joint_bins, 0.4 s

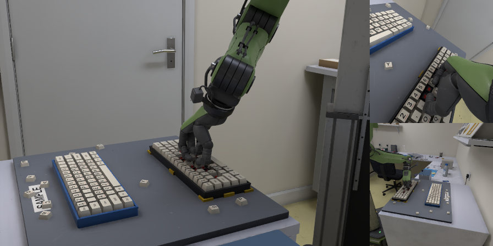R joints -21 26 100 -95 136, 236 -390 36, 16 4 -99, -61 -78 -13, 13, tips 17 27 107, 17 66 107, 6 43 74, -10 41 66. Torso joints 930. Base. Camera 1003 -131 364, -90 -33 -28, -35 94 1

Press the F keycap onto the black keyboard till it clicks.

117 133 148 122 131 43 128 128 128 129 129 128 128 128 128 128 128 128 128 128 128 128
